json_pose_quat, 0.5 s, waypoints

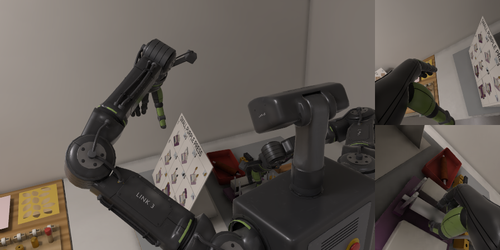R 447 -258 65, -1 -2 -100, 97 -25 0, 11, tips 15 29 124, 16 65 125, 7 45 63, -10 42 56, -22 42 51. L 456 117 469, 0 0 -100, -100 0 0, 96, tips 15 12 123, 21 -106 124, 4 -106 125, -13 -107 122, -28 -104 102. Base. Camera -400 550 912, 75 -48 -45, -57 -82 -8
{"right": {"position": [0.447, -0.258, 0.065], "rotation": [0.006, 0.790, 0.613, -0.010], "gripper": 0.011, "thumb": [0.015, 0.029, 0.124], "index": [0.016, 0.065, 0.125], "middle": [0.007, 0.045, 0.063], "ring": [-0.010, 0.042, 0.056], "little": [-0.022, 0.042, 0.051]}, "left": {"position": [0.456, 0.117, 0.469], "rotation": [0.000, 0.707, -0.707, -0.001], "gripper": 0.096, "thumb": [0.015, 0.012, 0.123], "index": [0.021, -0.106, 0.124], "middle": [0.004, -0.106, 0.125], "ring": [-0.013, -0.107, 0.122], "little": [-0.028, -0.104, 0.102]}, "base": [0.000, 0.000, 0.000]}

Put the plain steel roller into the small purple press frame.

{"right": {"position": [0.447, -0.255, 0.058], "rotation": [0.002, 0.790, 0.613, -0.003], "gripper": 0.000, "thumb": [0.017, 0.049, 0.117], "index": [0.019, 0.043, 0.118], "ring": [-0.011, 0.042, 0.056], "little": [-0.021, 0.041, 0.051]}}
